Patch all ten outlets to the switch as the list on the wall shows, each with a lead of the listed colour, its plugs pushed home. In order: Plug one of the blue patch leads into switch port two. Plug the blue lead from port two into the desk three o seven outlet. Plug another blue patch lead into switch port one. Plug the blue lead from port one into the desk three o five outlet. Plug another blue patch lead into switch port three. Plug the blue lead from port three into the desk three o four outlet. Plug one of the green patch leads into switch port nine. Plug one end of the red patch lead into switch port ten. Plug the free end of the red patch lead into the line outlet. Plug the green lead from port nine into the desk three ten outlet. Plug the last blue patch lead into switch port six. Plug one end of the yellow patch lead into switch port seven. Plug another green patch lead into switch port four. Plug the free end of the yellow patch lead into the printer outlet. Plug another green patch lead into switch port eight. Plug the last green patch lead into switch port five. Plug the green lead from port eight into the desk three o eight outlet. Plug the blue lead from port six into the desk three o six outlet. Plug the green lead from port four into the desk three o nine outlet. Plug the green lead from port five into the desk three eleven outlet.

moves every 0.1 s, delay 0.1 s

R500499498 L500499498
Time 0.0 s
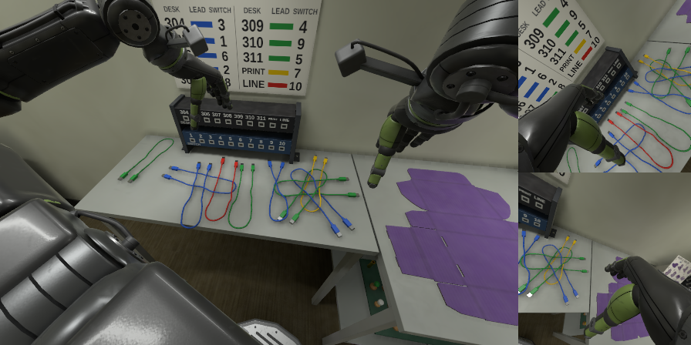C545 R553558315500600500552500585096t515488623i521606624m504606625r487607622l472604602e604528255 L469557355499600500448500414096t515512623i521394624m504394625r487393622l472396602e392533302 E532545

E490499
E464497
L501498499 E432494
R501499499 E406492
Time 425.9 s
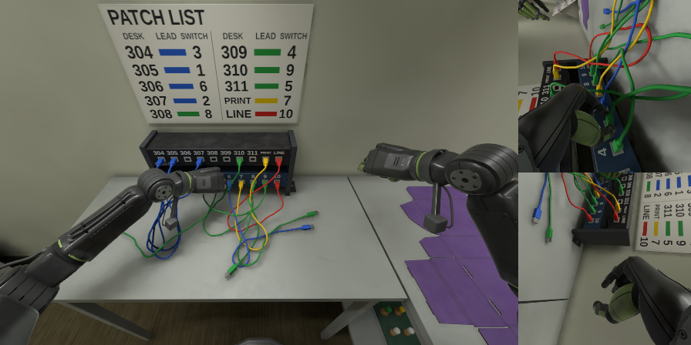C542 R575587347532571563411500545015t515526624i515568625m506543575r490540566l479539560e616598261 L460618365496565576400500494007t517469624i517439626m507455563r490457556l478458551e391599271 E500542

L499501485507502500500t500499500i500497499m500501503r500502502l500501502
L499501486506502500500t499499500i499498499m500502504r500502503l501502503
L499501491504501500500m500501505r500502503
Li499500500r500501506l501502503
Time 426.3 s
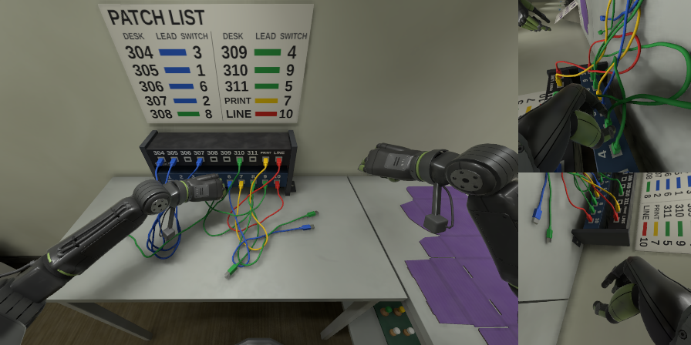C542 R575587347532571563411500545015t515526624i515568625m506543575r490540566l479539560e616598261 L459619359498557582400500497008t516469624i516436626m507456567r490459559l478460554e388600265 E500542

Ll501502503
Lt499500500m499500502
Lr500500502l500500502
Lm500500502r500500502
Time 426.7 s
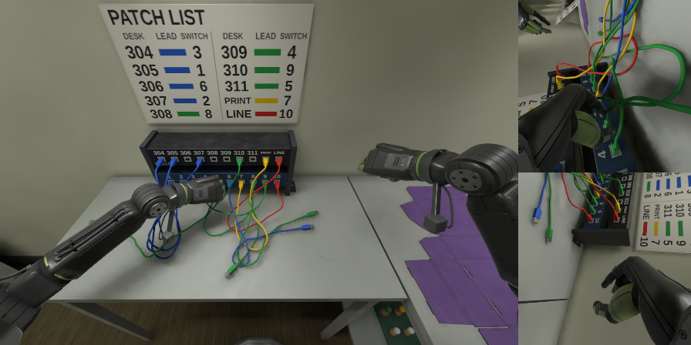C542 R575587347532571563411500545015t515526624i515568625m506543575r490540566l479539560e616598261 L459619359498557582400500497008t515469624i516437626m506456569r490460564l479462557e388600265 E500542

Lt500496500i500506500m500500505r500500502l500499503
L500499499
Li500506500
Lt500497500i501507499
Lt499497500i500501499
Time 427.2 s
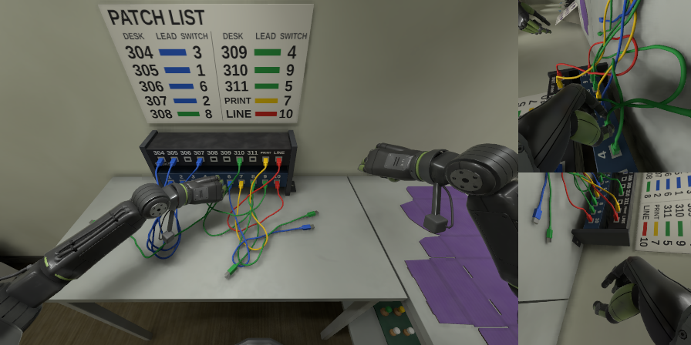C542 R575587347532571563411500545015t515526624i515568625m506543575r490540566l479539560e616598261 L460619359498557582400500497001t515465624i516442626m506456574r490459566l479461560e388600265 E500542

Lt500496500
Lt500496498i501506498
Lt500495498i501509498m500500498r500500498l500500498
Lm500500497
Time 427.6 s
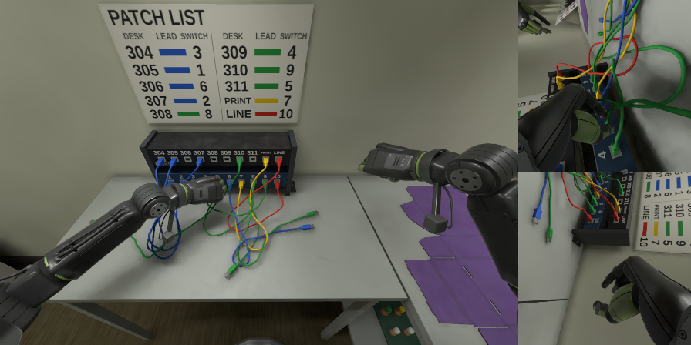C542 R575587347532571563411500545015t515526624i515568625m506543575r490540566l479539560e616598261 L460619359498557582400500497000t515464624i516444625m506456574r490459565l479461559e388600265 E500542

Lt500494498i501509497m500500497r500500497l500500497
Lt501492498i502509497m500500497r500500497
Lt501491497i502510496m500500497l501499497
Lm500500497r500500497
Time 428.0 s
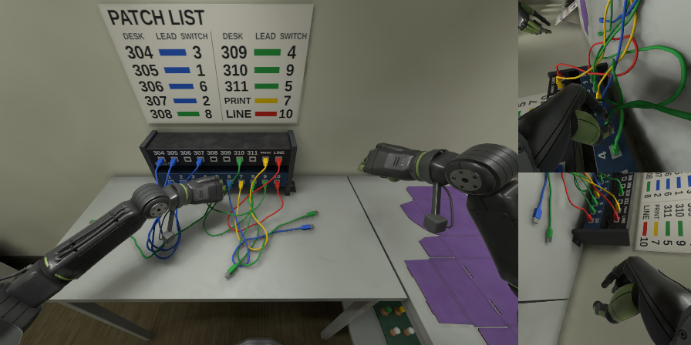C542 R575587347532571563411500545015t515526624i515568625m506543575r490540566l479539560e616598261 L460619359498557582400500497000t516464624i517446625m506456570r491460562l479461556e388600265 E500542

L499499501t501489496i502512495m500500497l501499498
L499499504t501488496i502514495m500500497r499500497l500500498
L499498506t501487496m500500497r499499498l500499498
L499498508t501486495i502515494
